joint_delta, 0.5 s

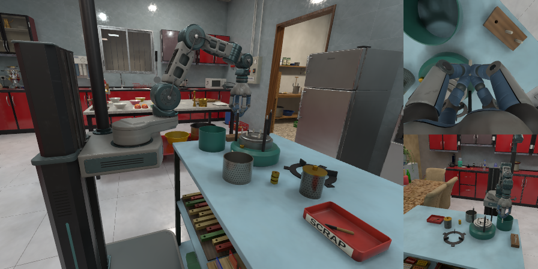R joints -29 23 19 93 0 68 14, 604 120 190, 0 0 -100, 99 -15 0, 2, tips 0 -11 157, 10 0 158, 0 9 157, -11 0 158. Torso joints 579. Base. Camera 72 -758 374, 33 90 -29, 94 -34 2

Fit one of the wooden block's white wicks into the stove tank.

R590531421508514574385498t500514492i478499487m499481488r522499487 B500500500
